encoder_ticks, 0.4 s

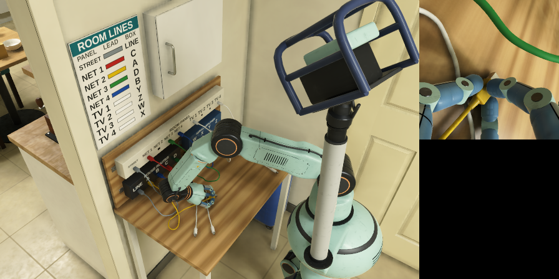R joints -28 62 80 145 -77 43, 426 97 19, -24 -73 -64, -94 1 34, 9, tips 0 -16 146, 5 3 146, -14 9 146. Torso joints 300. Base. Camera -186 913 1200, 46 -61 -64, -80 -60 -1
1725,2759,2962,3696,1175,2541,9,0,-16,146,5,3,146,-14,9,146,300,0,0,2048

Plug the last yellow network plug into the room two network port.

1725,2746,2970,3697,1171,2539,0,0,-8,143,-1,0,142,-5,3,142,300,0,0,2048
